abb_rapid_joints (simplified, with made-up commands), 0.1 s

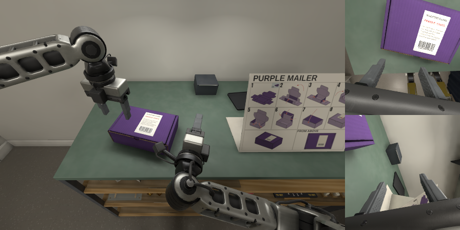R joints 20 18 -72 119 -59 -98 -16, 411 -79 158, 95 -28 -14, 13 -4 99, 70. L joints 86 45 -84 104 88 -94 43, 442 181 191, 0 0 -100, -26 -96 0, 70. Torso joints 438. Base. Head 0 46. Camera 121 0 512, 70 0 -72, 0 -100 0
T_ROB_R: MoveAbsJ [19.8,17.9,-72.4,119.4,-58.5,-97.9,-15.8], v10, fine, tool0;
T_ROB_R: g_MoveTo 70.0;
T_ROB_L: MoveAbsJ [86.2,44.5,-83.7,103.5,88.2,-93.9,43.4], v10, fine, tool0;
T_ROB_L: g_MoveTo 69.8;
Set_torso [438.2];
Set_base [0.0,0.0,0.0];
Set_head [0.0,45.9];

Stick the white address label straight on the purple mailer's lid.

Stop;
